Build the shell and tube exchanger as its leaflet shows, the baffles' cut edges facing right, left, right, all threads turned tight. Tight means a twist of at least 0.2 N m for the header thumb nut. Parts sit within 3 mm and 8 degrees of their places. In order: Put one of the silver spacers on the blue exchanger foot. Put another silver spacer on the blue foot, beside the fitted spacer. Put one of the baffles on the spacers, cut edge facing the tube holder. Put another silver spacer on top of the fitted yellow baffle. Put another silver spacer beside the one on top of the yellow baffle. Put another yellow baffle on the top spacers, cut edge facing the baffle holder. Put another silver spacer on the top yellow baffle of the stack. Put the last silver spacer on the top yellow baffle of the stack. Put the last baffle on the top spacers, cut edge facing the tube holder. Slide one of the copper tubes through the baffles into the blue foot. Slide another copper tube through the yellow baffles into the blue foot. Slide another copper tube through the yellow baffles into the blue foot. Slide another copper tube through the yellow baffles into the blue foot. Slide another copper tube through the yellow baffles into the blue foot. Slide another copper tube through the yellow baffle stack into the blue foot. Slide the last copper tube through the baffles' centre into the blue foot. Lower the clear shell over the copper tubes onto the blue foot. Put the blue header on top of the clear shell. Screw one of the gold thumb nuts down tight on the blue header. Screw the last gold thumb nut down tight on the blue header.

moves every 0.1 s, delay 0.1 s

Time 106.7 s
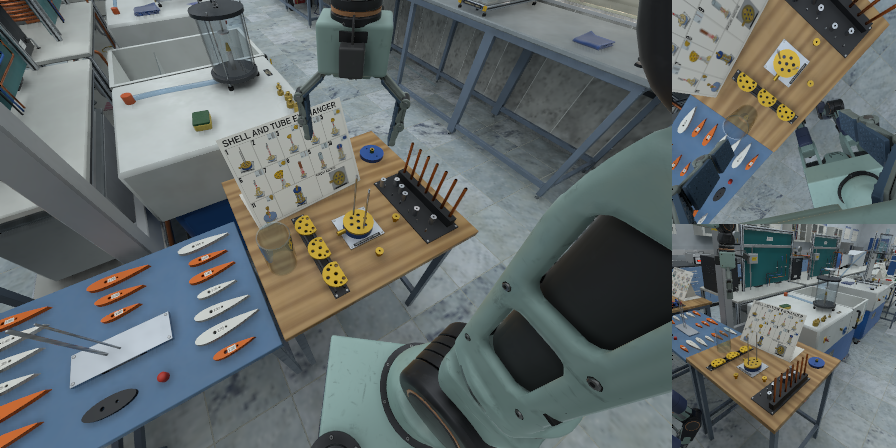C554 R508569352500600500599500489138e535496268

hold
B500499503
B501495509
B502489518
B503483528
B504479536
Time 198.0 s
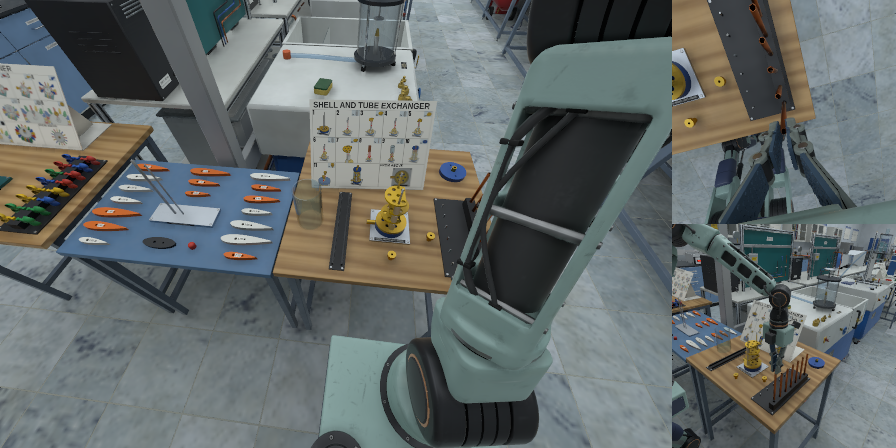C554 R610612338500600500599500490009e542503294

R462462522e484490477
R456471526e486493481
R451475528e488495484
R451475528e490497489
R452475528e490499493
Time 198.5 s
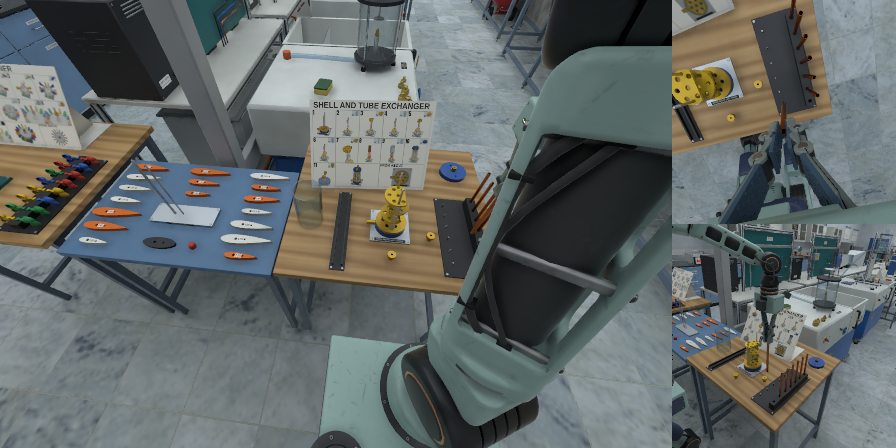C554 R590595349501600499599499490009e536499284

R452475527e490500498
R452475528e489501502
R452475528e487503506
R452476528e485505510
R453477527e484506512
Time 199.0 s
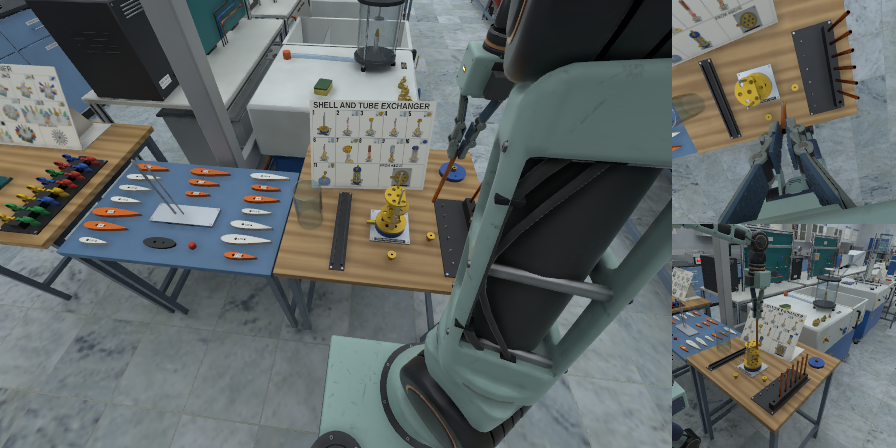C554 R560579365501600499599499490009e528500285

R456479525e485507514
R462483522e486508514
R474497515
R487509508
R496509503
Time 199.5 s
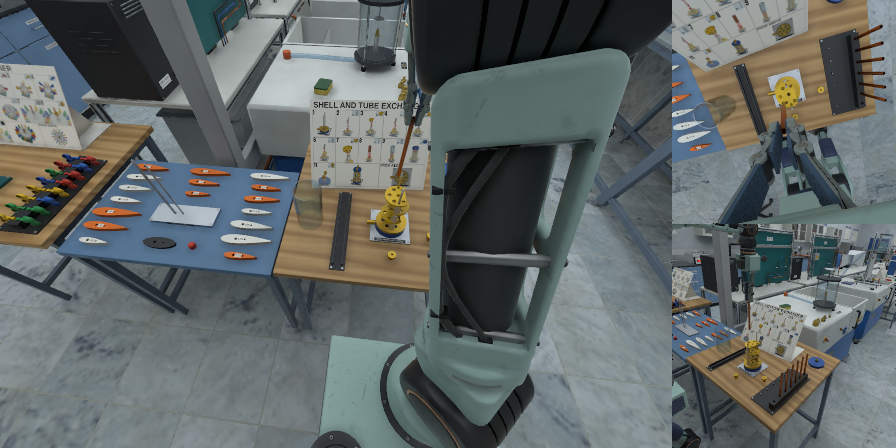C554 R541572376501600499599499490009e521503291

hold
hold
hold
R500509500
R500520500
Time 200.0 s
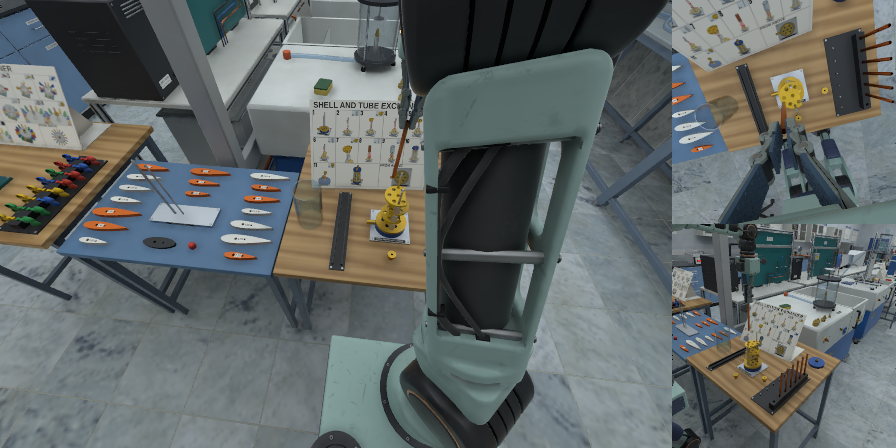C554 R540574377500600500599500490009e521504291

R500531500
R500537500500500499500
R500535500
R500529500500500500500
R501532499
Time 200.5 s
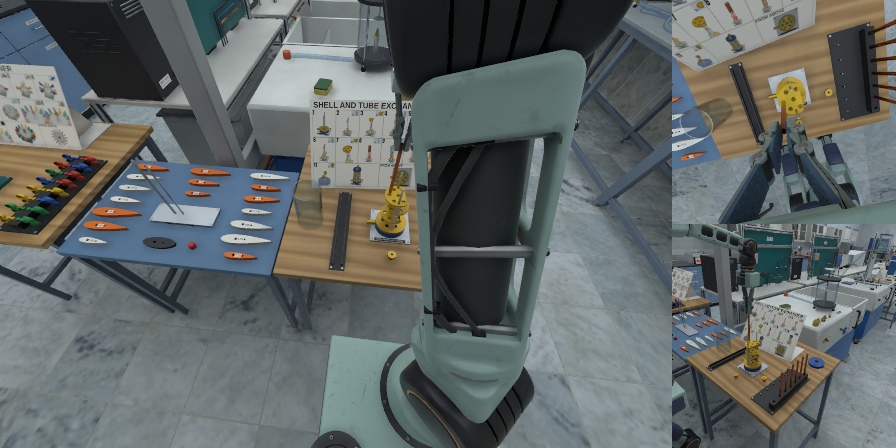C554 R540590377501600499599499490009e519505293

R501538500e492507510
R500543500
R499544500
R500539500
R500529500
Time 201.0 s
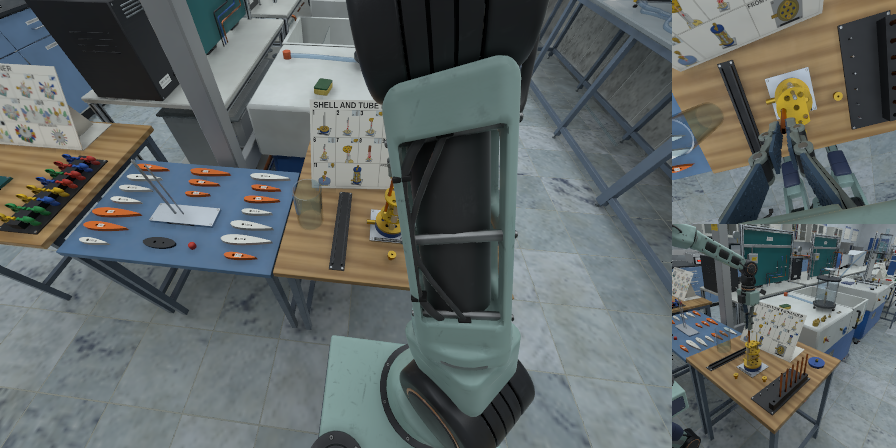C554 R540614377501600499599499490009e515510301

R500521500
R500516500
R500508500
hold
hold
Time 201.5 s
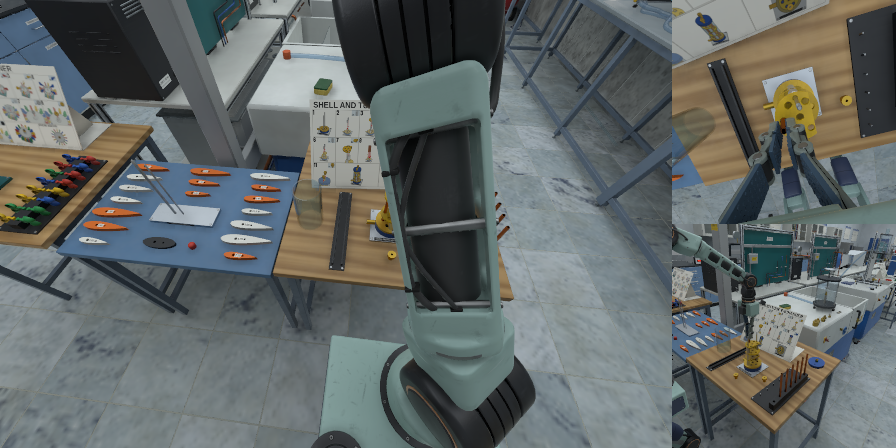C554 R540623377501600499599499490009e515512304

R500500500500500500510
hold
hold
hold
R500499500
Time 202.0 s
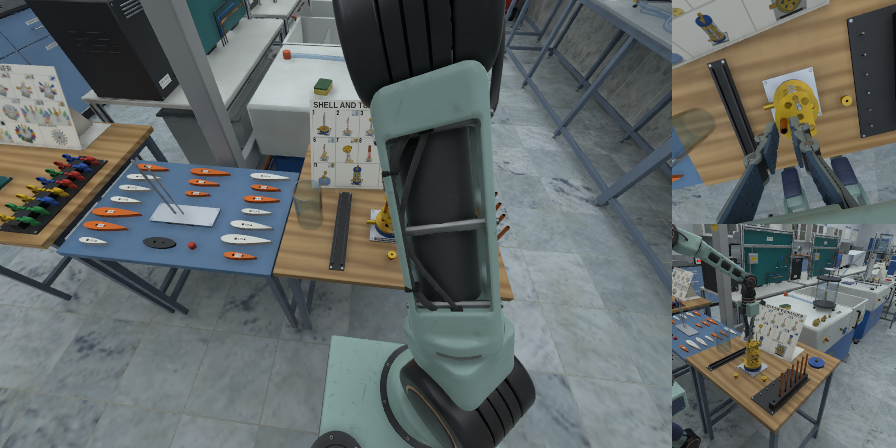C554 R540623377501600499599499490019e515512304

R500492500
R501483499500501500500
R506472497500508500500e501493489
R513466495500515500503e502492487
R527475488500520500500
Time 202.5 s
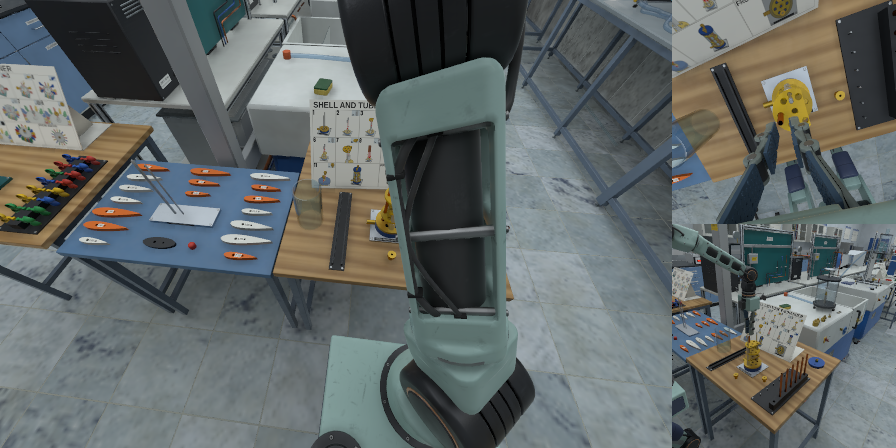C554 R543612376501600500598499478019e516509299

R542488482500521500500
R550499479500520500500
R552504478500520500500
R551507478500519500500e511501507
R551507478500518500500
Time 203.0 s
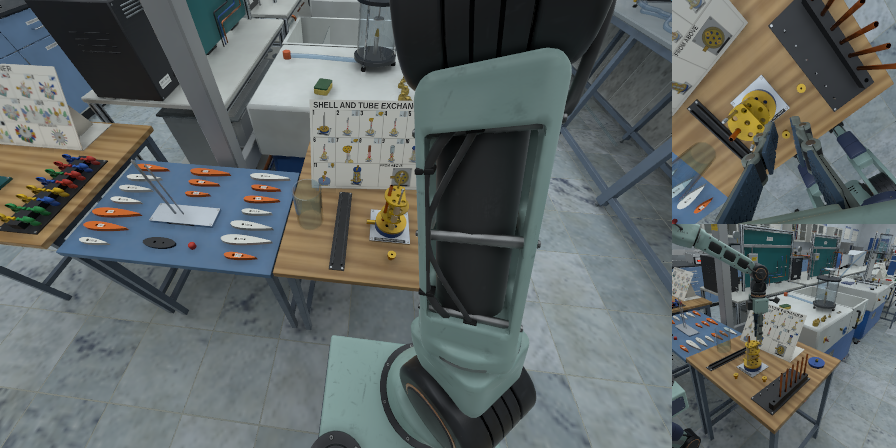C554 R569610365500600500582500443022e523506298

R551507478499518500500
R551507478499519499500
R552507478500519499500
R550507479500518499500
R547507480500516499500e517510517
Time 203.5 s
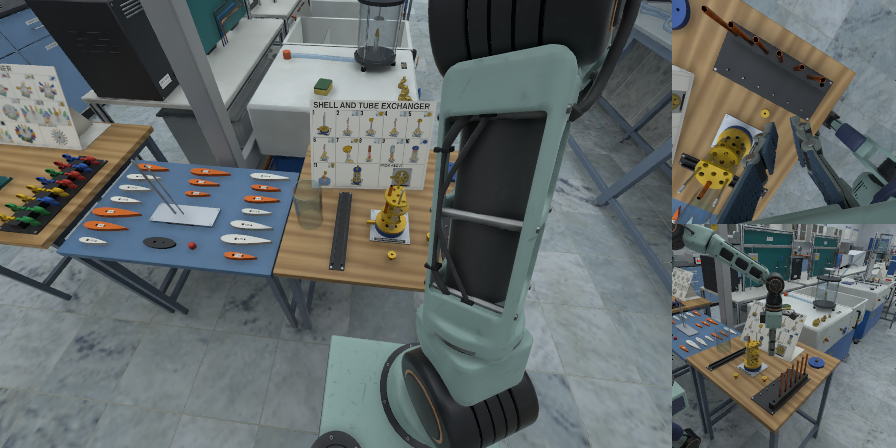C554 R598614353500600500557500418022e533509305

R540506483500514499500
R530504487500511499500
R520502491500507500500
R509501496500504500500
hold
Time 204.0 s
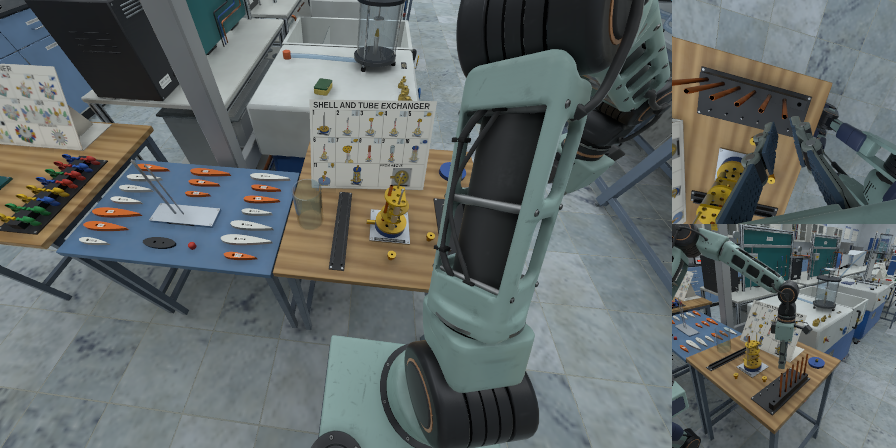C554 R612616347499600500541500409022e540512311

R500500500500500499500
hold
R500501500
R500506500
R500513500
